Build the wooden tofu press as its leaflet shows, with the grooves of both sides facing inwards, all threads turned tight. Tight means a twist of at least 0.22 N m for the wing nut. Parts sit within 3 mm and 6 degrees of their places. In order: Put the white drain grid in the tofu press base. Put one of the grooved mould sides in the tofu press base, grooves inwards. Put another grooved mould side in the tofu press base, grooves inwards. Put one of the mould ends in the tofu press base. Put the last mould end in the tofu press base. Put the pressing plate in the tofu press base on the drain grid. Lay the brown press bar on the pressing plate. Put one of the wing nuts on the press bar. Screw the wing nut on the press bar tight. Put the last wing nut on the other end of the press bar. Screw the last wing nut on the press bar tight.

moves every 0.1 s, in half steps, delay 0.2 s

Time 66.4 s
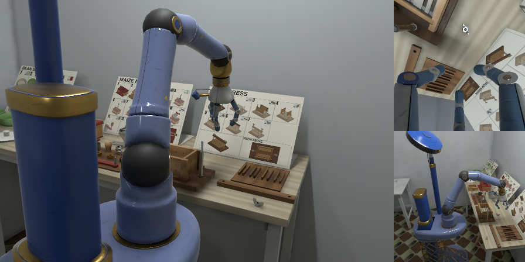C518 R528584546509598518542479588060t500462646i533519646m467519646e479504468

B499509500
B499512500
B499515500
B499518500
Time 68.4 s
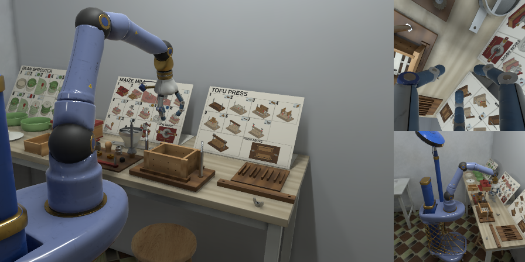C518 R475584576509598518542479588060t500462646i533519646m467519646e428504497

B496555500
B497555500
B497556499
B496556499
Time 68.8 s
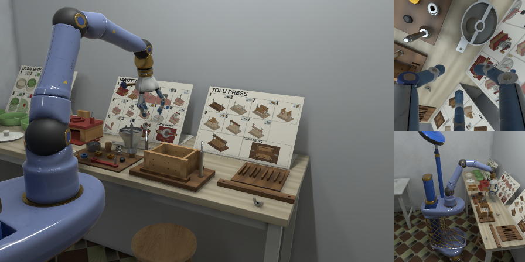C518 R453584588509598518542479588060t500462646i533519646m467519646e403504511

B496557500
B496557500
B496557500
B496556500
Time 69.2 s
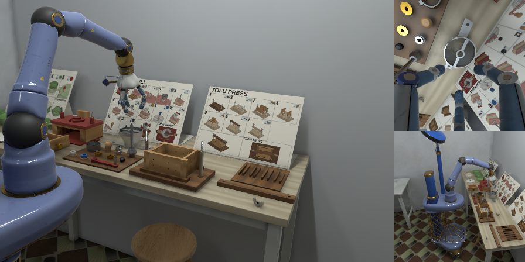C518 R432584600509598518542479588060t500462646i533519646m467519646e382504523

B496556499
B497556499
B497555500
B496553500
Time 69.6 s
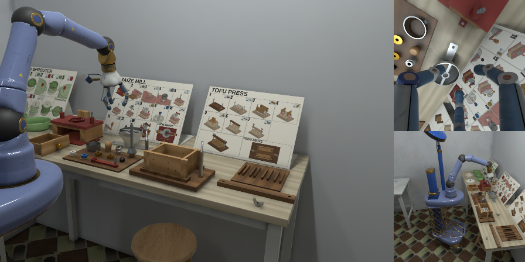C518 R412584612509598518542479588060t500462646i533519646m467519646e362504535

B496552500
B497551500
B497550500
B497548499
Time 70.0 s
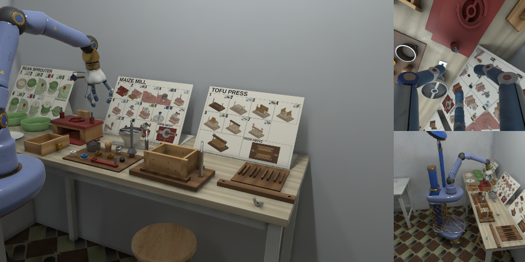C518 R393584623509598518542479588060t500462646i533519646m467519646e343504546

B497546499
B497544500
B497542500
B497539500
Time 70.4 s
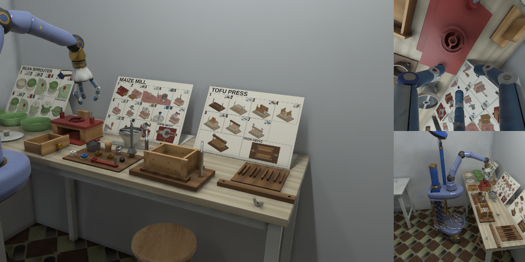C518 R376584633509598518543479588060t500462646i533519646m467519646e326504556

B497537500
B498535500
B498532499
B498529500
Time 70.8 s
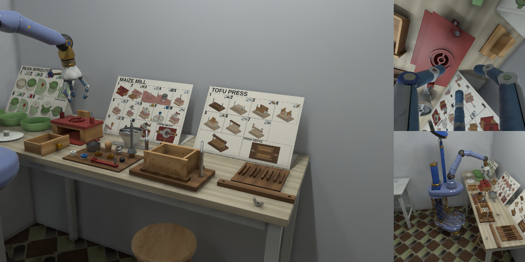C518 R362584640509598518543479588060t500462646i533519646m467519646e312504563

B498527500
B499524500
B499521500
B499517500
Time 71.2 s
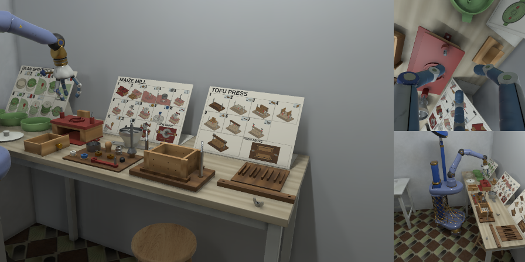C518 R352584646509598518543479588060t500462646i533519646m467519646e302504569

B499514500
B499512500
B499509500
B500505500
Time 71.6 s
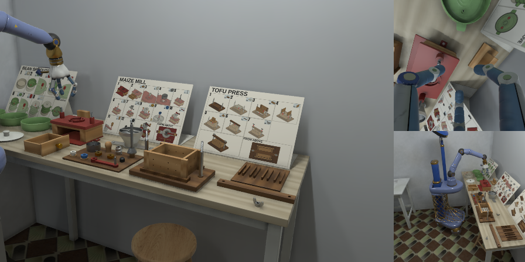C518 R347584649509598518543479588060t500462646i533519646m467519646e297504572

hold
hold
hold
R500498502
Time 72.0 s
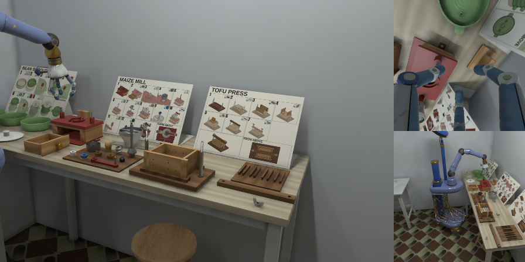C518 R346584650509598518543479588060t500462646i533519646m467519646e296504573

R505496512
R508498525
R517514553
R527534578
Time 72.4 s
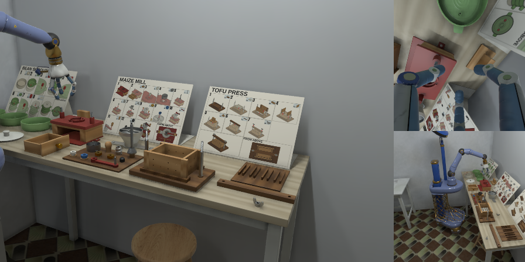C518 R347584652509598518543480588060t500462646i533519646m467519646e297506575

R535554597
R536562605
R536566603
R533566593
